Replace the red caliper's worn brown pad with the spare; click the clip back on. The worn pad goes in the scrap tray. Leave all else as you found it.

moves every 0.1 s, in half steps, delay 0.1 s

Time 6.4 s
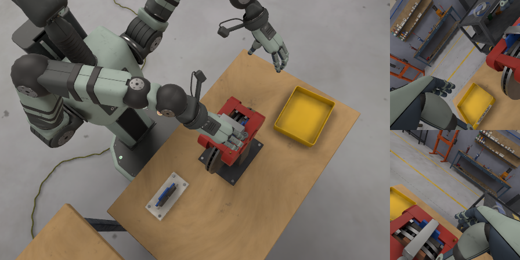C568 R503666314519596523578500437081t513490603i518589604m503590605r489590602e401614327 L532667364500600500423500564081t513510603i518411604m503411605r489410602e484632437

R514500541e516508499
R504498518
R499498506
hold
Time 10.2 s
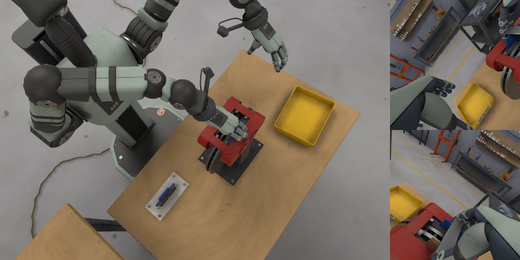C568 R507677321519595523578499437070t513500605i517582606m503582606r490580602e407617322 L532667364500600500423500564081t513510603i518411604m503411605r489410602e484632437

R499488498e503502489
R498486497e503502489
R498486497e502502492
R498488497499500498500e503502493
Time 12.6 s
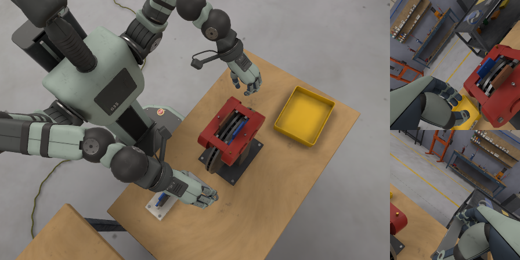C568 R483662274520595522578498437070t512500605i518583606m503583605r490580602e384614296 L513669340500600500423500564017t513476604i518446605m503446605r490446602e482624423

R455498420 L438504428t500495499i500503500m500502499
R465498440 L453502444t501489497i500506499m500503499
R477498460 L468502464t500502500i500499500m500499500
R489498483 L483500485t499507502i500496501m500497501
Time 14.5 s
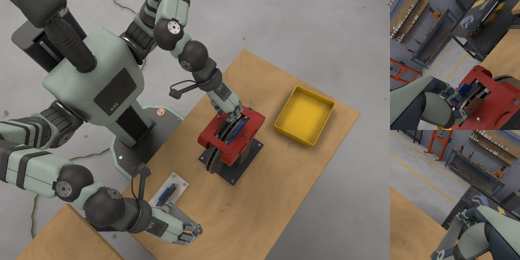C568 R474662257520595523578499437070t513500605i518583606m503583606r490580602e378616289 L501673325500600501422499563016t512475605i518446605m503446605r490446602e478619407

L501534502500498500500
L499528503
L498516504
L497504502
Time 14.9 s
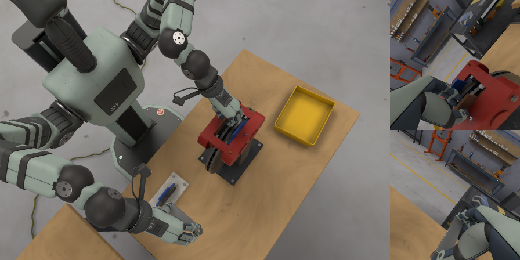C568 R474662257520595523578499437070t513500605i518583606m503583606r490580602e378616289 L502680324500600501422499562016t512475605i518446605m503446605r490446602e480621406

hold
Lt500499500i500502500m500501500r500502500
Lt500495500i500505500m500505500r500505500
Li500506500r500505500
Lt500496500i500506500m500505500r500505500
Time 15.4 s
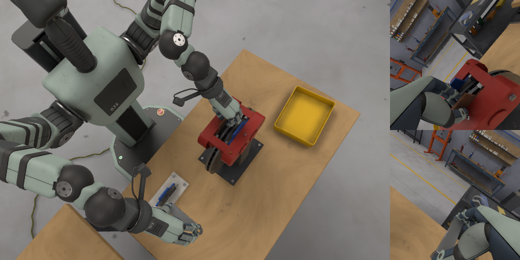C568 R474662257520595523578499437070t513500605i518583606m503583606r490580602e378616289 L502681324500600501422499562012t513473604i518448606m503448605r490448602e480621406

Lt500496500i500506500m500505500r500505500
Lt500496500i500506500m500505500r500505500
Lt500501500i500502499m500505500r500505500
Lt500496499i500504499m500501500r500501499
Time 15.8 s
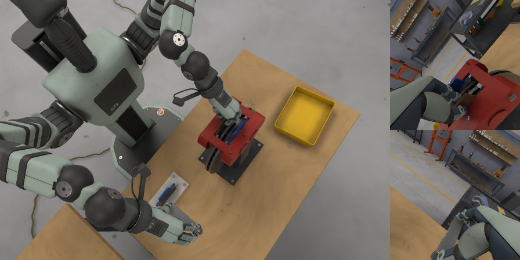C568 R474662257520595523578499437070t513500605i518583606m503583606r490580602e378616289 L502680324500600501422499562003t513469605i518454606m503454606r489454603e480621406

Lt501489496i499507497m500501498r500502499
Lt502483494i499508497m500502498r500503499
Lt502482493i499508496m500503498r500502499
Lr501503499
Li500508496
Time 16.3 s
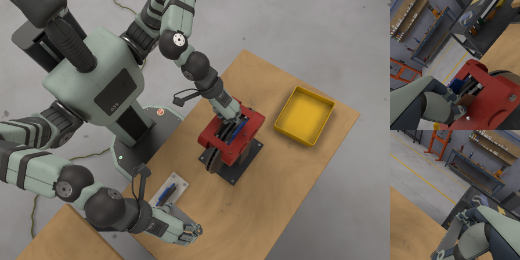C568 R474662257520595523578499437070t513500605i518583606m503583606r490580602e378616289 L502680324500600501422499562000t513469605i517457606m503455605r489455602e480621406

Li500508496
hold
L498496501
L498486501
Rt503542494i499469500 L498474501
L498460501e493494500
L498452501e490492499
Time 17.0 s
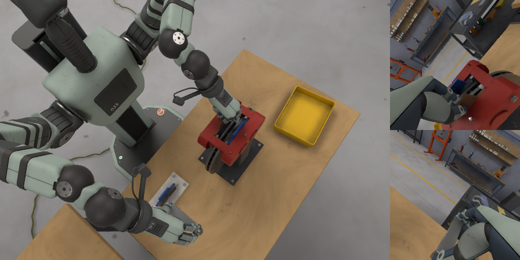C568 R474662257520595523578499437070t513500605i518583606m503583606r490580602e378616289 L502678324500600501422499562000t513469605i518457606m503455605r490456602e479620406

L498450501e486490497
L498450501
L498448501
L498448501
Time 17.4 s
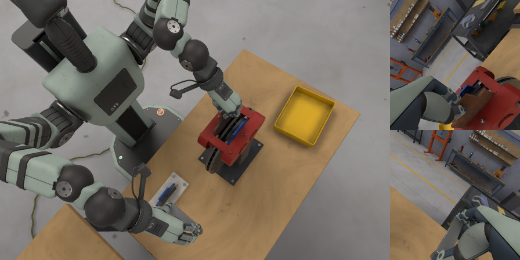C568 R474662257520595523578499437070t513500605i517583606m503583606r490580602e378616289 L502669324500600501422499562000t513469605i518457606m503455605r490456602e476618406

L498454501
L498464501
L498480504m500501499
hold
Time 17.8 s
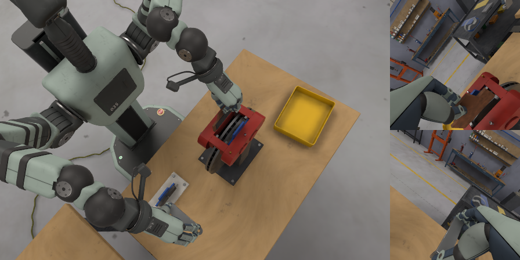C568 R474662257520595523578499437070t513500605i517583606m503583606r490580602e378616289 L502660324499600501422499562000t513469605i518457606m503455605r490456602e472616405

L499498503
L499498503499500498500
L498498501
hold
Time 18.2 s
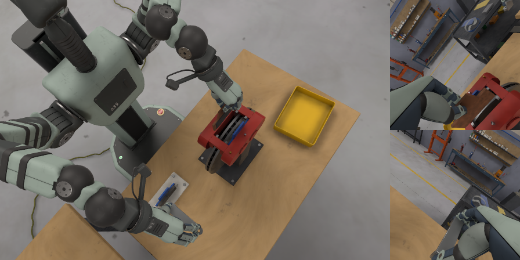C568 R474662257520595523578499437070t513500605i517583606m503583606r490580602e378616289 L502659324500600501422499562000t513469605i518457606m503455604r490456603e472615405

L498494501
L503482505
L514468508
L544472517498500497500
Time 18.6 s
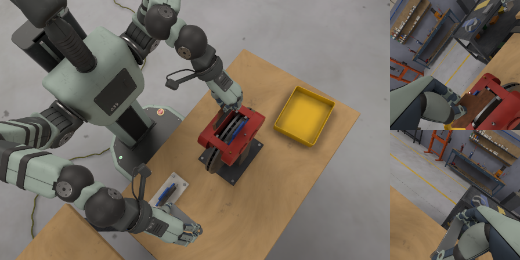C568 R474662257520595523578499437070t513500605i517583606m503583606r490580602e378616289 L502658324500600501422500562000t513469605i518457606m503455604r490456603e472615405

L574484527496498493500
L596498537495498492500
L603504537492498491500
L604506539492498491500
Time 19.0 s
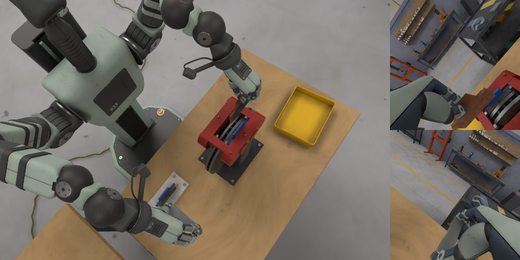C568 R474662257520595523578499437070t513500605i517583606m503583606r490580602e378616289 L516655328504600499422504562000t513469605i518457606m503455604r490456603e474617408

L602510538492498491500i498508496m500501500
L598520536493498488500e544536522
L595536535493496488500
L587554530490496487500
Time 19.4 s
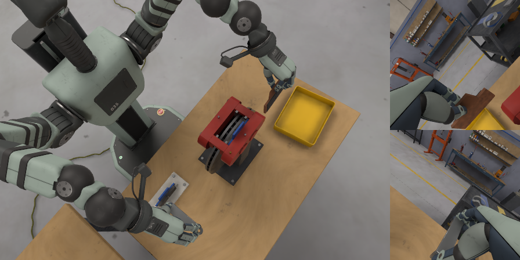C568 R474662257520595523578499437070t513500605i517583606m503583606r490580602e378616289 L538657336510599494421512560000t513469605i517457606m503455605r490456602e482623414

L576568528490496487500
L563584525489498486500
L552592522489498486500
L545594519488496489500
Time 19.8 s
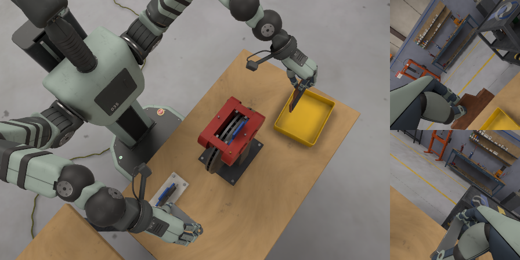C568 R475662257520595523578499437070t513500605i517583606m503583606r490580602e378616289 L555672342519597487421523557000t512469605i516457606m503455605r490456602e491633421

L544596517488496489500
L544598517489496486500
L542596518489498486500
L542596518490498487500
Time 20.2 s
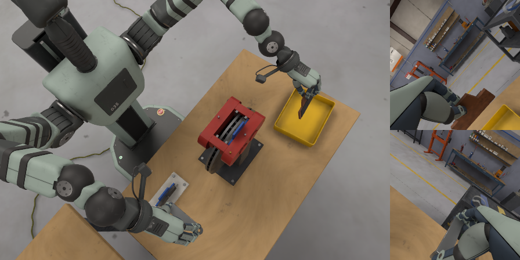C568 R475662257520595523578499437070t513500605i517583606m503583606r490580602e378616289 L566692345528594481423534553000t512469605i516457606m503455605r490456602e498645428

L545596519490496487500e528566506
L542592518489496486500
L538584516490496487500i501508496m501500500
L529562512494498490500
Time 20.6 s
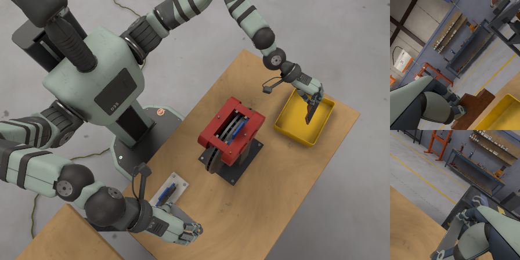C568 R475662257520595523578499437070t513500605i517583606m503583606r490580602e378616289 L576713349537589475425545549000t512469605i516457606m503455605r490456602e503658431

L517540508495500492500
Rt502541495m501485500 L505516504
R496498500
Lt501482493i498507497r500503498
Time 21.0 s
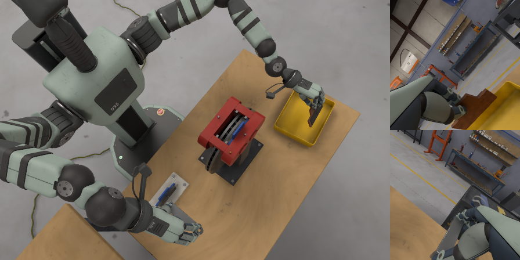C568 R475662257520595523578499437070t513500605i517583606m503583606r490580602e378616289 L581724351542586472427550547001t513469605i519457606m504455605r490456603e505664429

hold
L497496499
Lt502482493m500503499
L498504497
